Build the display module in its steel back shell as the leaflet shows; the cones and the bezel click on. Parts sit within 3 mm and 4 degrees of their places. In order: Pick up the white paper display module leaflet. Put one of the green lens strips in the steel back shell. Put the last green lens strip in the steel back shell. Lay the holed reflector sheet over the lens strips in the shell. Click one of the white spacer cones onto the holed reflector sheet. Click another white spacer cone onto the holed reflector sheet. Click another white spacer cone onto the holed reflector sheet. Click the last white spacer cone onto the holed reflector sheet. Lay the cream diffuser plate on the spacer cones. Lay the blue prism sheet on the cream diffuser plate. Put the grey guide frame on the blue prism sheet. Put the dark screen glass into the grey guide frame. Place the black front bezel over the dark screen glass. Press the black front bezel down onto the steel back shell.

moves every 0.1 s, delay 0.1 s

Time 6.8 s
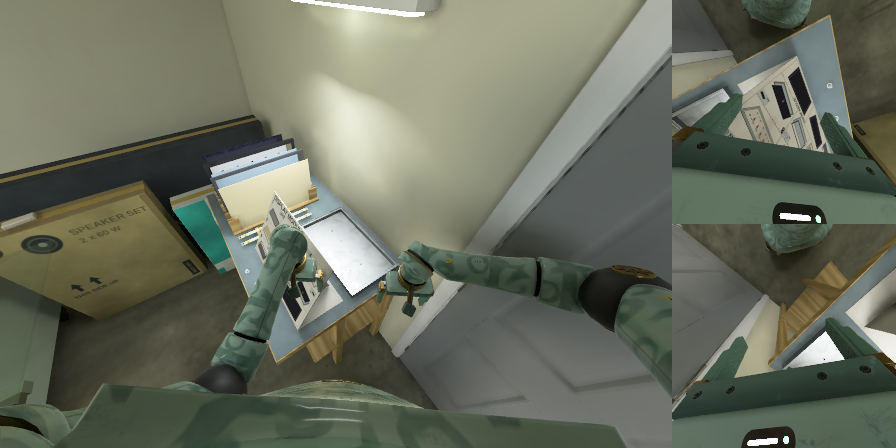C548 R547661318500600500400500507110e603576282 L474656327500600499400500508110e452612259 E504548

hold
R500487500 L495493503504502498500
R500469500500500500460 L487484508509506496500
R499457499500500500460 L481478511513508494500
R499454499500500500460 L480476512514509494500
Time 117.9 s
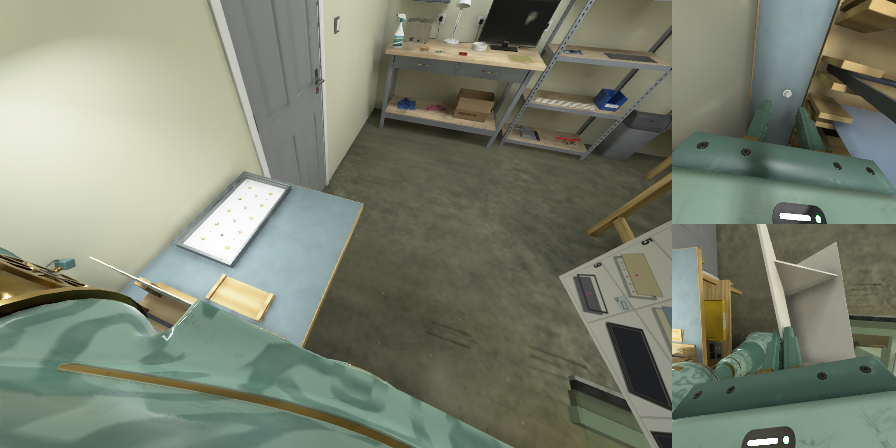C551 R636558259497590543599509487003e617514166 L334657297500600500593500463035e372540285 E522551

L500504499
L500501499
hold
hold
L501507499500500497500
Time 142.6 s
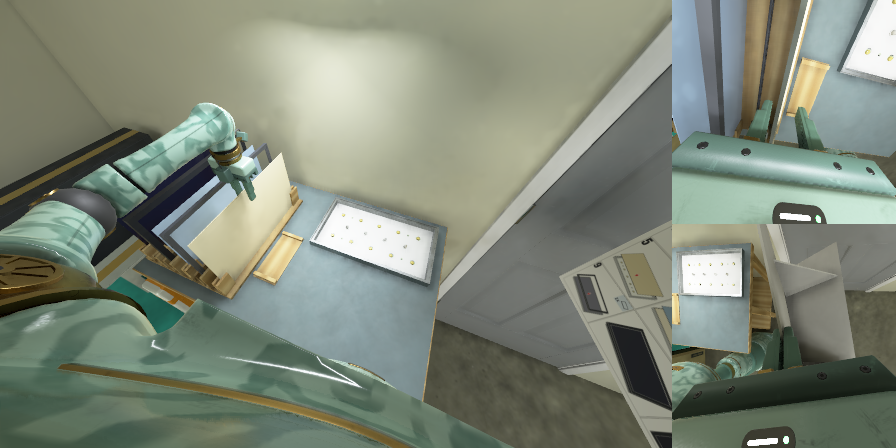C551 R636558259497590543599509487003e617515166 L435616371503600498592497460019e396568310 E522551

L500500499
hold
hold
L499486500
L499470500
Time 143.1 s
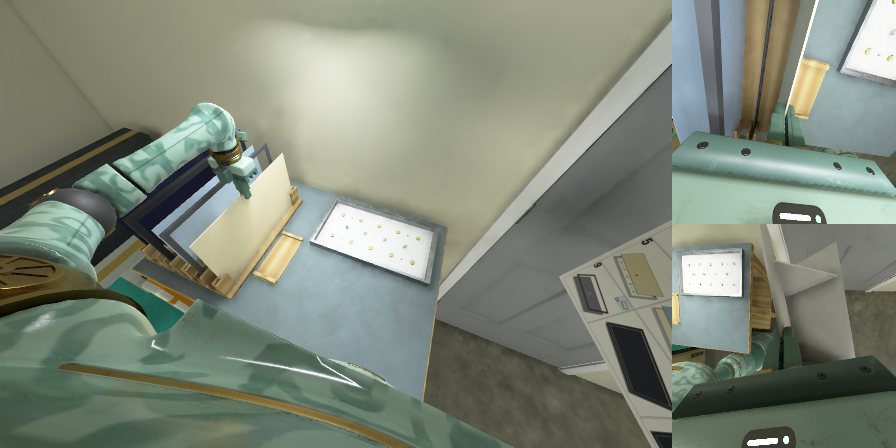C551 R636558259497590543599509487003e617514166 L435616370503600498592497460002e396567310 E522551

L499457500
L502452499501499500500
L514456494500493498500
L526465489499487497500
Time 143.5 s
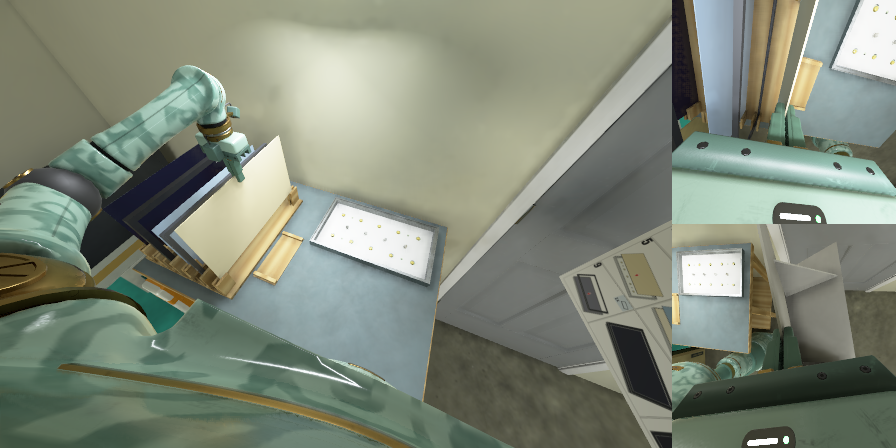C551 R636558259497590543599509487003e617515166 L436597370503600499593497462002e395560312 E522551

L532476488500484498500
L534485488500483498500
L533492488500483495500
L530496489500484492500
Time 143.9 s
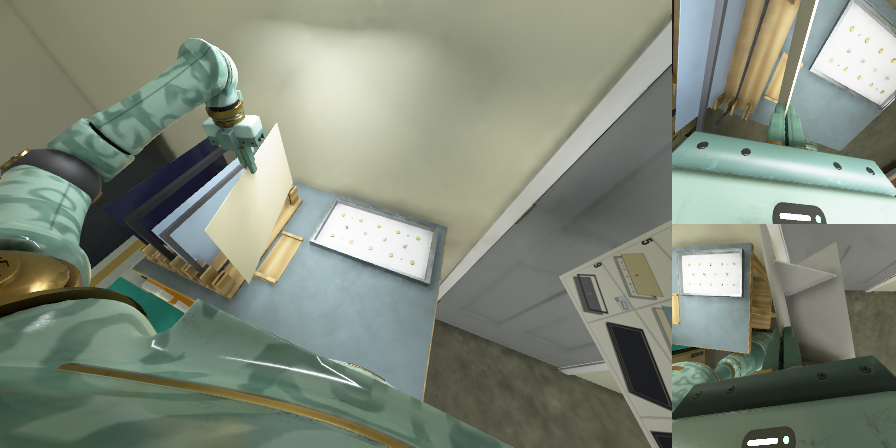C551 R636558259497590543599509487003e617514166 L450589365507600499599493486002e397554316 E522551

L527498490500485491500
L527500491500486490500
L527502492500486489500
L526503492501487489500
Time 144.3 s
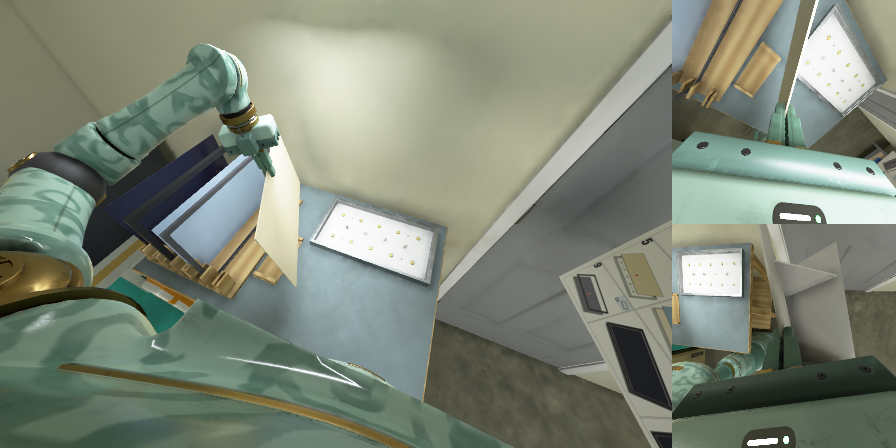C551 R636558259497590543599509487003e617514166 L462588361520598503597480509002e398555316 E522551

L525506493502486489500e499514494
L525508493503486490500
L525510493503486491500
L525510494503486491500
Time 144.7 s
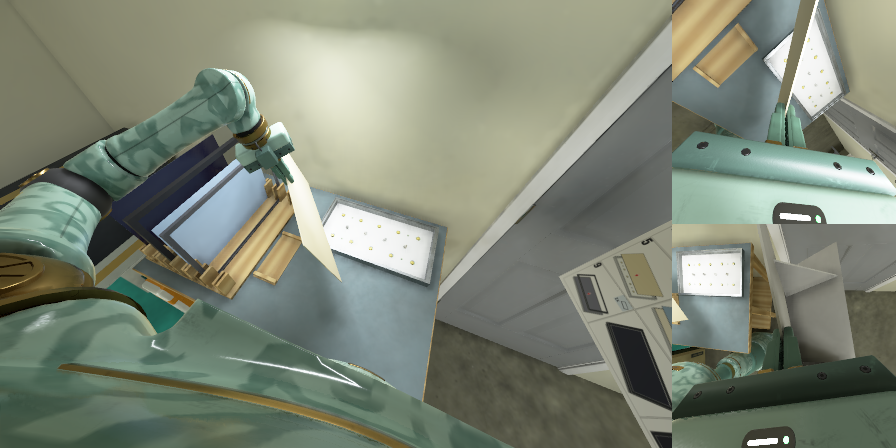C551 R636558259497590543599509487003e617514166 L474592358534593512589464529002e397561314 E522551

L524511494503486490500
L524512494504486491500
L523513495505486492500
L523513495505486492500
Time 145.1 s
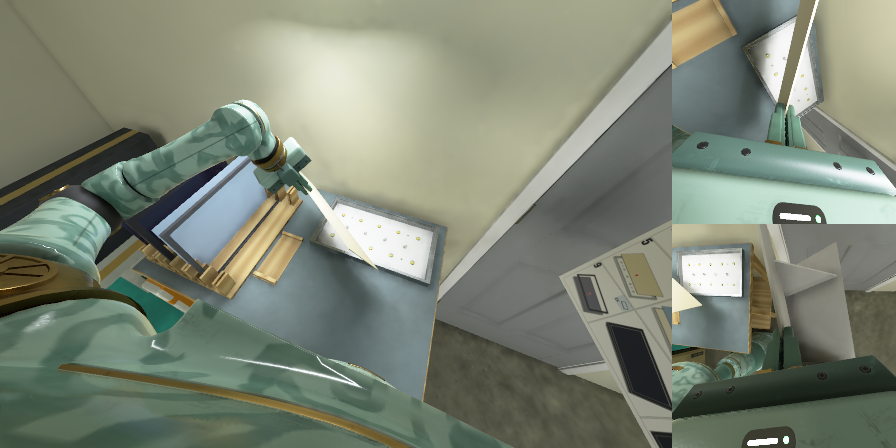C551 R636558259497590543599509487003e617514166 L485597356541587526575451545002e398567311 E522551

L522514495505486492500
L522514495506486492500
L521513496506485493500
L520513496507485493500
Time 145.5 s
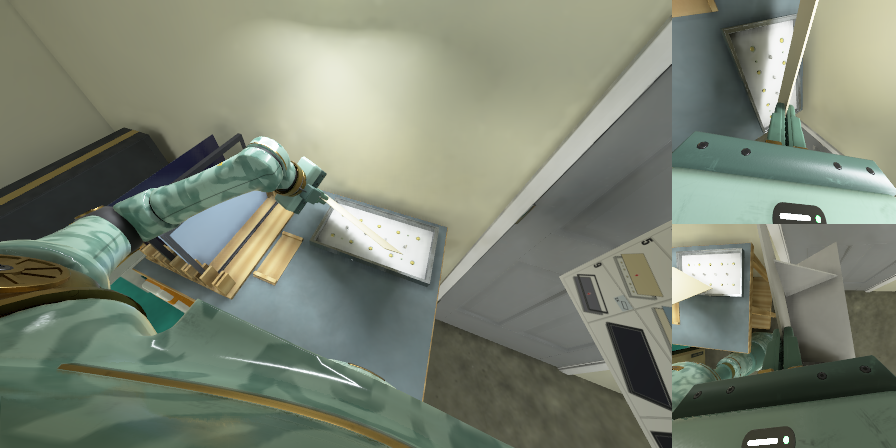C551 R636558259497590543599509487003e617514166 L495604354543579544556439555002e403577309 E522551

L521515496507486493500
L521516496508487493500
L520516497509487494500
L521518496509487494500
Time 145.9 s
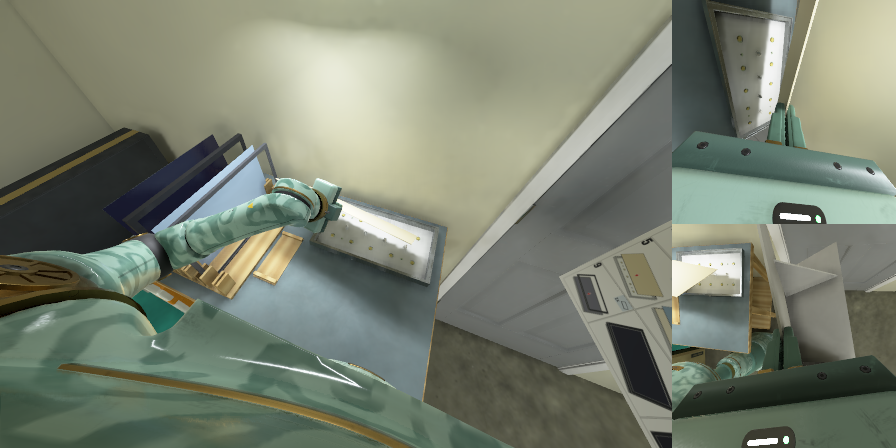C551 R636558259497590543599509487003e617514166 L504611353538569562537427558002e413590304 E522551

L525523496511491493500
L529528496514495493500
L529531497516497493500
L527533497516498493500
